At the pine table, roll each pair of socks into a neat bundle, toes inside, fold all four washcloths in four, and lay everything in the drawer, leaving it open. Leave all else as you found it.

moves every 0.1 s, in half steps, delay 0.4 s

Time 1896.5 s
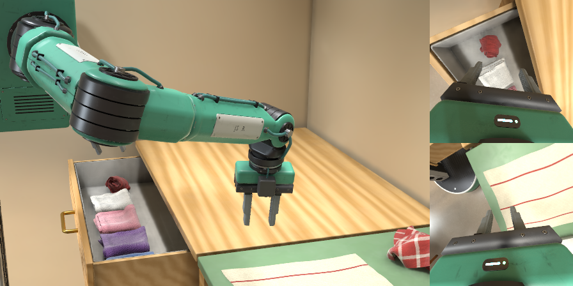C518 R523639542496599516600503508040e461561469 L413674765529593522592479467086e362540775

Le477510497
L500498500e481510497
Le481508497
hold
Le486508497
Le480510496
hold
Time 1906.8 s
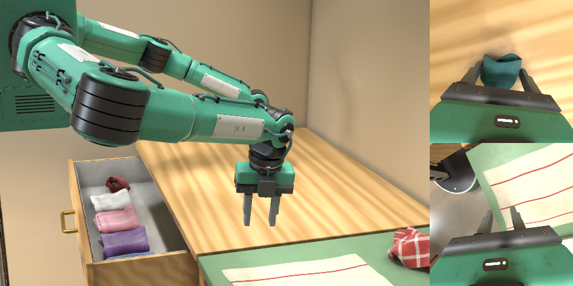C518 R523639542496599517600503508040e461561469 L549680752524597501483505402086e451587743

L496498500500500500497
hold
L498498499500500500497
hold
L496498500500500500497
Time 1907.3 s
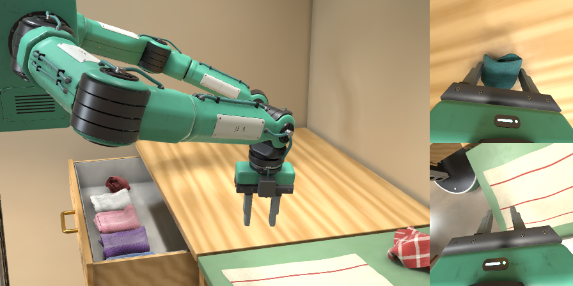C518 R523639542496599517600503508040e461561469 L549680752525597501483505402080e451587743

L496498500
L497498501500500500497
hold
hold
hold
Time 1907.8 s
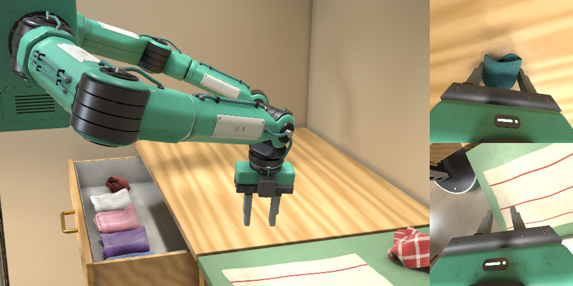C518 R523639542496599517600503508040e461561469 L549680752524597501483505402071e451587743

L496498500500500500497
hold
L497498501500500500497
hold
hold
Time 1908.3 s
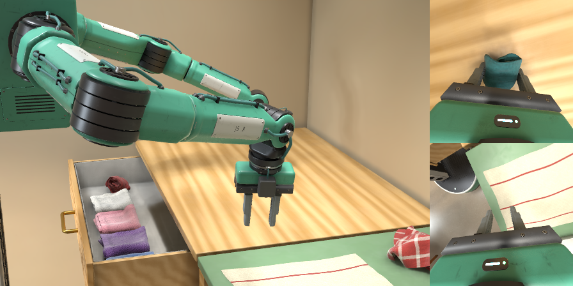C518 R523639542496599517600503508040e461561469 L549680752524597501483505402065e451587743

hold
L496498500500500500497
hold
L497498501499500497497
hold
L497498501500500500500
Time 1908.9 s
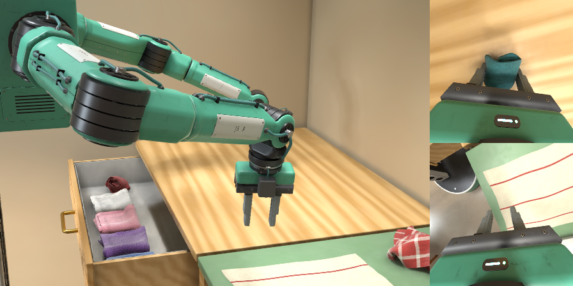C518 R523639542496599517600503508040e461561469 L549680752524597501483505402062e451587743

hold
L498498499500500500497
L496500500
L496500500500500500497
hold
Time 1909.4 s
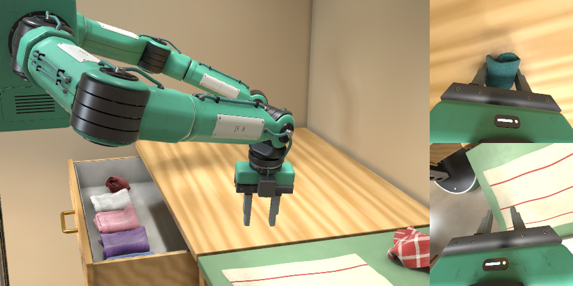C518 R523639542496599517600503508040e461561469 L549680752525597501483505402057e451587743

hold
hold
L497498501500500500497
hold
L498498499500500500497
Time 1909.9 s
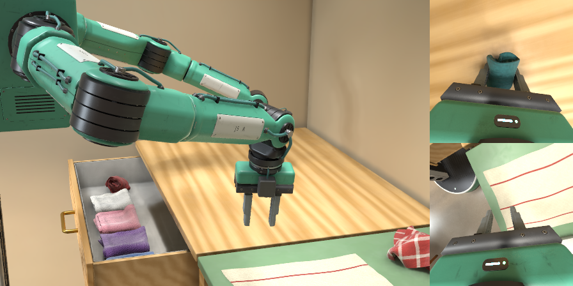C518 R523639542496599517600503508040e461561469 L549680752525597501483505402051e451587743

hold
hold
hold
hold
hold
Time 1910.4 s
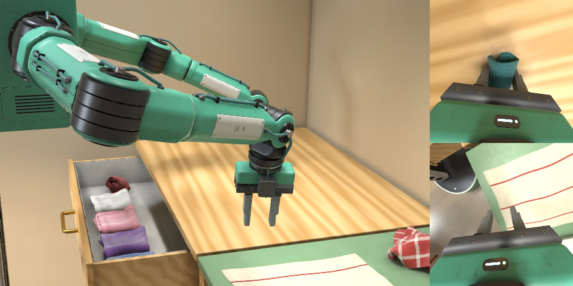C518 R523639542496599517600503508040e461561469 L549680752524597501483505402045e451587743

L496498500500500500497
hold
L497498501498500499497
L497498501
L497498501500500500497
hold
L497498501500500500497
hold
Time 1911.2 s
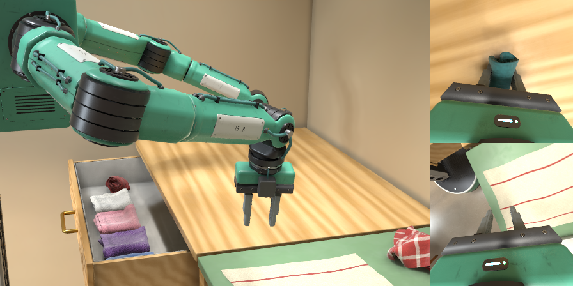C518 R523639542496599517600503508040e461561469 L549680752525597500483505402039e451587743

hold
hold
L496500500500500500497
hold
L496498498501500498497
hold
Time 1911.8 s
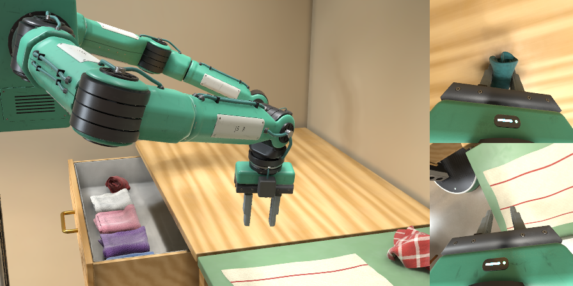C518 R523639542496599517600503508040e461561469 L549680752524597501483505402034e451587743

L497498501500500500497
hold
hold
hold
L497500501500500500497
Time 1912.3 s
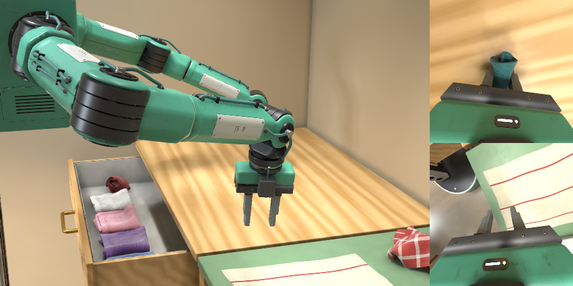C518 R523639542496599517600503508040e461561469 L549680752525597501483506402027e451587743

hold
L496498498500500500497
hold
L497500501500500500497
hold
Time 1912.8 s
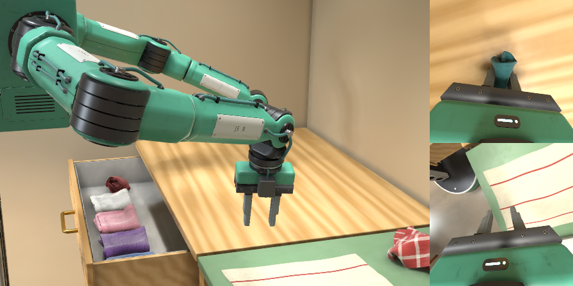C518 R523639542496599517600503508040e461561469 L549680752525597501483505402025e451587743

hold
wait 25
L494484499
L492470498
L493462501
L491462500498500499500
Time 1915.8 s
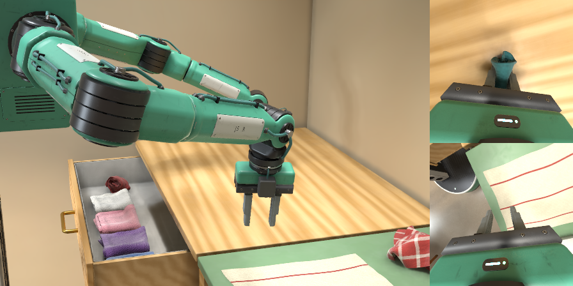C518 R523639542496599517600503508040e461561469 L549680752524597501483505402022e451587743

L491462500
L492462498
L494462499
L491466500e496478512
L493478501
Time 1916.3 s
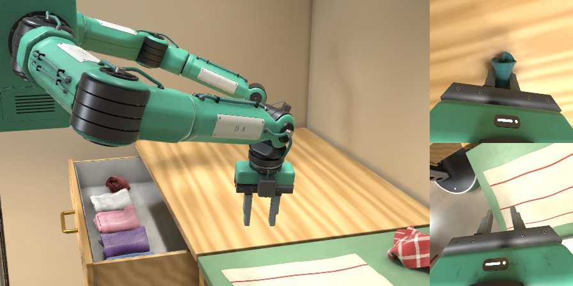C518 R523639542496599517600503508040e461561469 L547673752525597501483505402022e448583748

hold
hold
hold
hold
L478490499500512500500
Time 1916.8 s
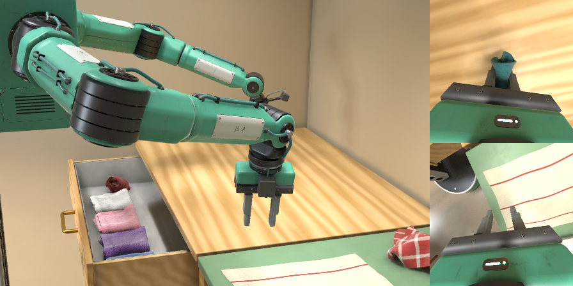C518 R523639542496599517600503508040e461561469 L546665752525597501483505402022e445577753

L458482498501526503500
L450478501500532504500
L450480501498532504500
L449482502498530504500
L447484501500530504500
L447486501500532504500e468486522
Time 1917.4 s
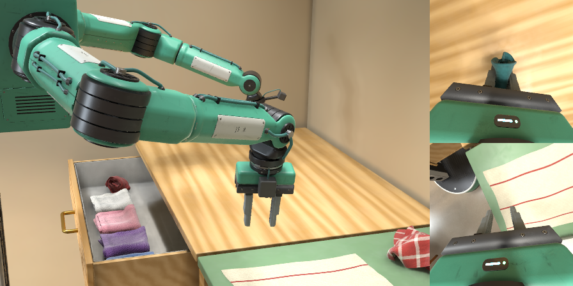C518 R523639542496599517600503508040e461561469 L541663751523597498471505404022e440575757

L444488502500532504500e471486521
L444490504499530506500
L444494504499530506500
L444496504498532504500
L441498505500532504500
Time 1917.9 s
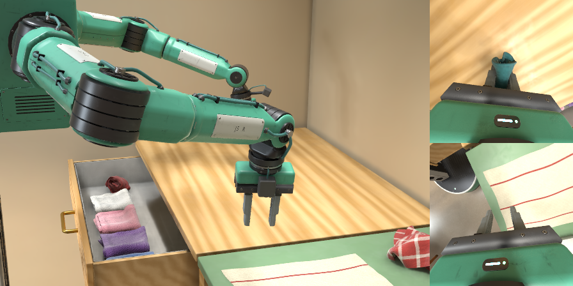C518 R523639542496599517600503508040e461561469 L527659752518598491445503417021e429572765

L439498508501530503500
L439498508501530503500
L436500509500532504500
L435500511500532504497e466488513
L434500513501530503500
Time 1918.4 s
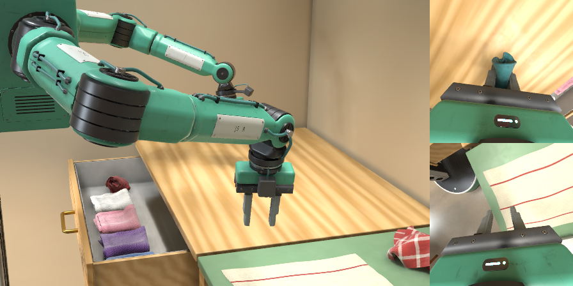C518 R523639542496599517600503508040e461561469 L512658753510599487423500436021e418570770

L433500514501530503500
L432502514500532504500
L432500514500532504500
L431500515501532503500
L431502515501532503500
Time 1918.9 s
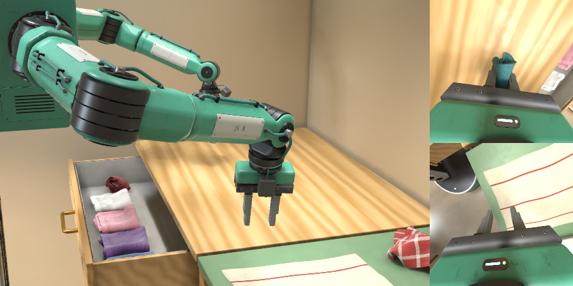C518 R523639542496599517600503508040e461561469 L497658755504599486409498458020e409568774

L431502515500530504500
L431502515500530504500
L431502515499532502500
L433502514501532503500
L433502514500530504500
